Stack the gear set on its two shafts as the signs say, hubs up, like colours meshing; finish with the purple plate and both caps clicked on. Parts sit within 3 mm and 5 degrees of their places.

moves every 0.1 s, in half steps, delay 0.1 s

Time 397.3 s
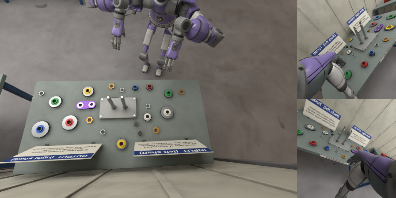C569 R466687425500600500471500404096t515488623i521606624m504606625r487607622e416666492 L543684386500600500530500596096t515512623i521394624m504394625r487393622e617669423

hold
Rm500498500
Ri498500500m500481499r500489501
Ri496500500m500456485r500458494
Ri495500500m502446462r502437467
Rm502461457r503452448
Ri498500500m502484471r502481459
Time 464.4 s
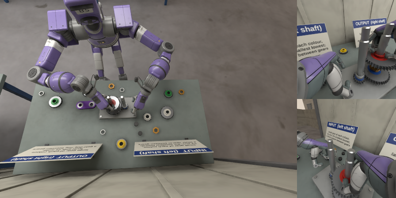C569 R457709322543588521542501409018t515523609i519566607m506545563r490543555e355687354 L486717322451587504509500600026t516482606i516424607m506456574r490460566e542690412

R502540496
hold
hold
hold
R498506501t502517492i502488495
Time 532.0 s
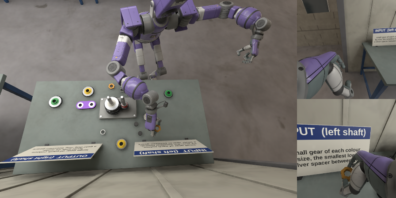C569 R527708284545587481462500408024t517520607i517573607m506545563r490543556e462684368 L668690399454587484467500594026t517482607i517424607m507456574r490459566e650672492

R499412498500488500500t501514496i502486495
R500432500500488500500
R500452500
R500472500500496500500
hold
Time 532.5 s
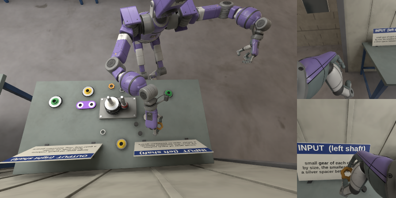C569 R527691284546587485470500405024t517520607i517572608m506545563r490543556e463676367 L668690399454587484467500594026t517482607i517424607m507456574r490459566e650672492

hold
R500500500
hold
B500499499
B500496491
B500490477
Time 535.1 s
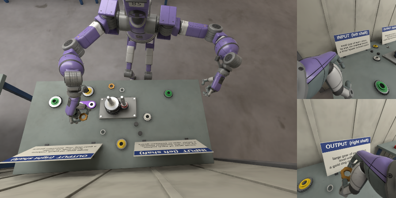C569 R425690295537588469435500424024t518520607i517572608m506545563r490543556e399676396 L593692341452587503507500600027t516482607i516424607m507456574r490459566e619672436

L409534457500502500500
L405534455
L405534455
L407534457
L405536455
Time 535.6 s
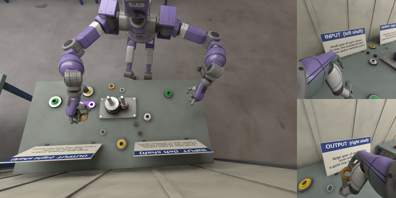C569 R425690295537588469435500424024t518520607i517572608m506545563r490543556e399676396 L567702329452588504508500600028t516483607i516423607m507456574r490459566e615677420

L408534456e470514437
L405536455e465512433
L408532456498502501500
L407534457
L408534456
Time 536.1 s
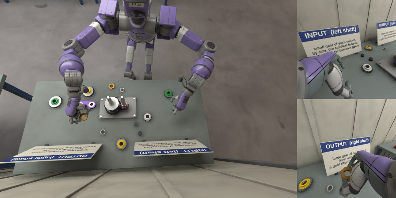C569 R425690295537588469435500424024t518520607i517572608m506545563r490543556e399676396 L543711317451587505509500600028t516483607i516423607m507456574r490459566e606682404

L405534455
L407534457
L422530463
L437524469
L462514482
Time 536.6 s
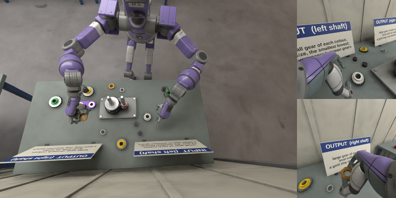C569 R425690295537588469435500424024t518520607i517572608m506545563r490543556e399676396 L521719307451587505509500600028t516483607i516423607m507456574r490459566e591687390

L485506494
hold
L500500500
Le500494500
hold
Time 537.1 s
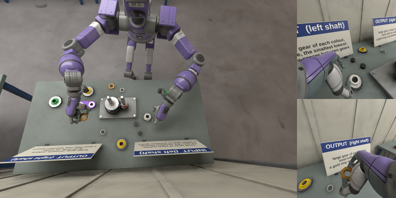C569 R425690295537588469435500424024t518520607i517572608m506545563r490543556e399676396 L519720306451587504509500600028t516483607i516423607m507456574r490459566e590687388

hold
hold
hold
L483516504
L467534506
L459546507502502499500
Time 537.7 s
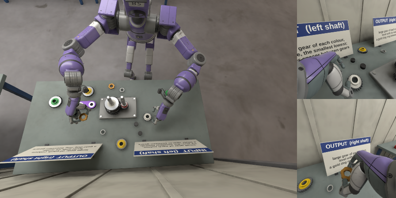C569 R425690295537588469435500424024t518520607i517572608m506545563r490543556e399676396 L518720306451587504509500600028t516483607i516423607m507456574r490459566e590687388

L463548504
L478540502499500498500
L491532502
L500518500
hold
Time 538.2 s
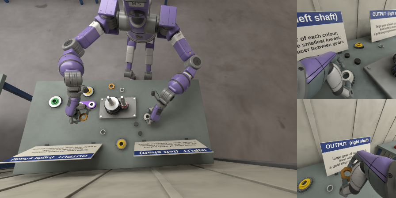C569 R425690295537588469435500424024t518520607i517572608m506545563r490543556e399676396 L511731307452588504509500600028t516483607i516423607m507456574r490459566e586692387

hold
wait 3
L503498500
hold
hold
hold
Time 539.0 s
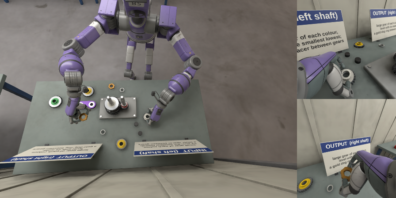C569 R425690295537588469435500424024t518520607i517572608m506545563r490543556e399676396 L512732307452588504509500600028t516483607i516423607m507456574r490459566e586692387

Lt501494499i500505500
Lt502488499i501511500
Lt501489500i501512501
Lt501493500i501505500
Lt499504499i500502498
Lt499499498i501507496m500500498r500500498
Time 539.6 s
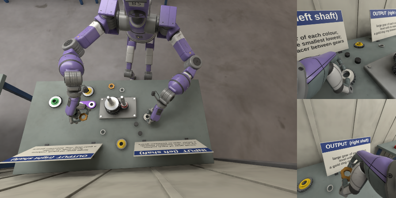C569 R425690295537588469435500424024t518520607i517572608m506545563r490543556e399676396 L512732307452588504509500600016t517475607i517431609m507456574r490459566e586692387

Lt500493496i502512494m500500497r500500497
Lt501490497m500500497r500500497
Lt501487496i502513495m500500497r500500497
Lt501487495i502514495m500500497r500500497
Lm500500497r500500497
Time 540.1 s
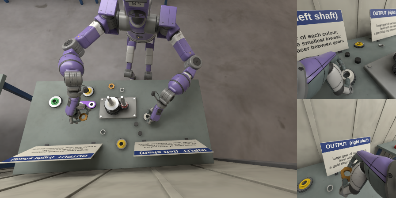C569 R425690295537588469435500424024t518520607i517572608m506545563r490543556e399676396 L512732307452588504509500600016t517476607i517433607m507456570r490459562e586692387

Lm500500497r500499497
hold
Lm500500497r500499497
hold
L498502501
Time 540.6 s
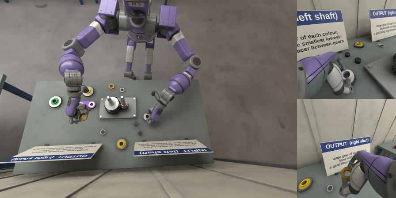C569 R425690295537588469435500424024t518520607i517572608m506545563r490543556e399676396 L511732307452588504509500600016t517476607i517433608m507456566r490458558e586692387

L498504501m500499498r500499499
hold
hold
L500488500
L498472501e502482496
L496450501e502472493
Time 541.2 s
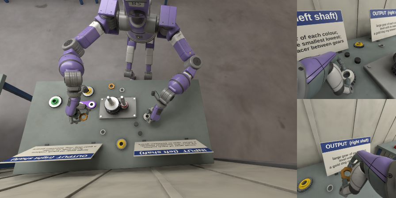C569 R425690295537588469435500424024t518520607i517572608m506545563r490543556e399676396 L511730307452588504509500600017t518476607i517433608m507455563r490457556e586691387

L490434503
L479420509
L471412515
L464404519
L459404520
